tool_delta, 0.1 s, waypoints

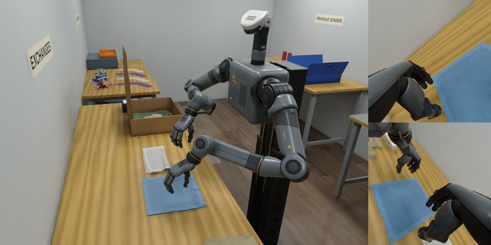R 11 651 1213, 3 100 1, -74 3 -68, 49, tips 17 14 124, 26 79 125, 6 79 124, -15 79 121. L -17 737 984, 0 100 0, 97 0 26, 49, tips 17 -14 124, 26 -79 124, 6 -79 124, -15 -79 121. Base. Camera 860, 1 41 91, 100 -1 0

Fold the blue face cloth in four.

R486531559499500521499t500500500i500501500m500501500r500499500 L501495525500500500501t500500500i500499500r500501501 B500500500
